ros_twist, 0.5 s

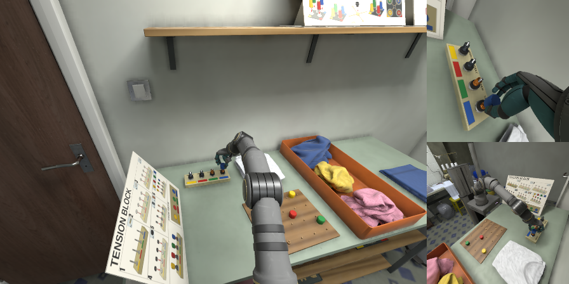R 667 -90 891, -1 -1 -100, 89 45 -1, 30, tips 13 18 105, 21 60 105, 6 60 106. Base. Camera 26 134 1482, 80 -22 -56, -27 -96 0

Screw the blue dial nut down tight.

twist: {linear: {x: 0.000, y: 0.000, z: 0.000}, angular: {x: 0.00, y: 0.00, z: 0.03}}
gripper: {position: 0.029}
thumb: {thumb_x: 0.000, thumb_y: 0.000, thumb_z: 0.000}
index: {index_x: 0.000, index_y: 0.000, index_z: 0.000}
middle: {middle_x: 0.000, middle_y: 0.000, middle_z: 0.000}
cmd_vel: {linear: {x: 0.000, y: 0.000}, angular: {z: 0.000}}
